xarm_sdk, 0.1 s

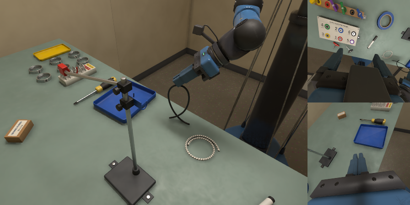R 489 -243 178, 40 -63 -67, -86 -50 -5, 4. L 682 216 332, 0 0 -100, 0 -100 0, 94. Camera 930 24 530, -58 -49 -65, -63 78 -1
right.set_servo_cartesian([488.9, -243.1, 177.5, -175.5, -48.1, -63.3])
right.set_gripper_position(40)
left.set_servo_cartesian([682.4, 215.7, 332.2, 180.0, 0.0, 0.0])
left.set_gripper_position(850)

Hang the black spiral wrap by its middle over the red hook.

right.set_servo_cartesian([509.4, -253.1, 217.9, -173.8, -48.8, -65.1])
right.set_gripper_position(3)
left.set_servo_cartesian([682.3, 215.7, 332.3, 180.0, 0.0, 0.0])
